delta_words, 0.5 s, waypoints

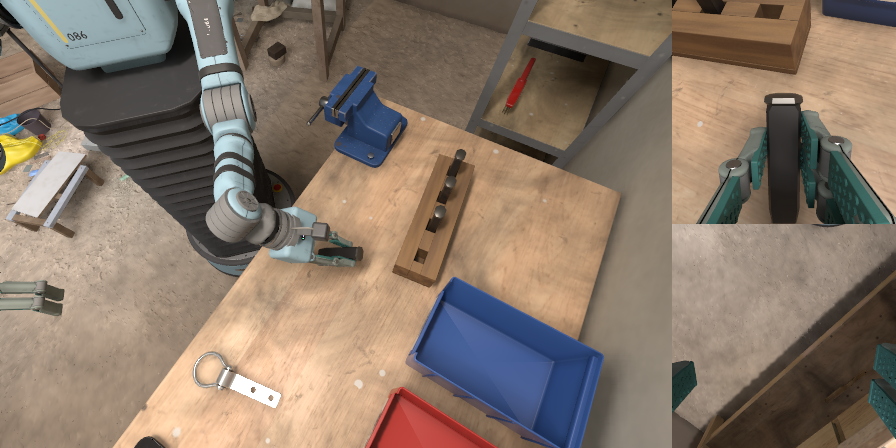R -567 556 111, 0 100 0, 97 0 23, 120. L -16 594 225, 64 77 3, -15 16 -98, 24. Camera 662, -4 90 43, 100 5 0

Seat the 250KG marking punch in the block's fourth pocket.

R right 0 tipaway 0 L right 83 up 61 away 6 tipnear 8 cw 4 tipright 35 close 6
